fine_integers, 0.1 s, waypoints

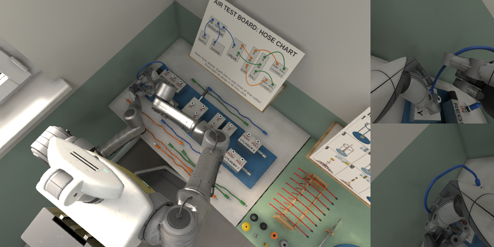R 516 357 872, -43 80 -42, 90 33 -29, 0, tips 18 42 122, 20 56 124, 7 49 68, -11 47 60. L 533 333 792, 92 -10 -38, -4 -98 17, 12, tips 16 -31 122, 18 -71 124, 6 -47 80, -11 -44 71. Base. Camera 182 -265 2036, 22 23 -95, 56 -83 -7
51556,35674,87203,-13094,-15617,-4799,0,1817,4161,12237,1959,5563,12363,734,4884,6755,-1078,4665,6036,53251,33281,79159,24753,935,16509,1176,1645,-3094,12213,1771,-7090,12371,628,-4691,7980,-1072,-4368,7145,0,0,0

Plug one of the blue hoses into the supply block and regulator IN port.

52066,34518,87995,-12848,-15935,-5361,0,1918,5425,11754,2151,4557,11856,730,4861,6819,-1076,4596,6070,53239,33292,79164,24757,943,16509,1135,1600,-3096,12210,1785,-7111,12343,618,-4703,7990,-1071,-4375,7146,14,21,6
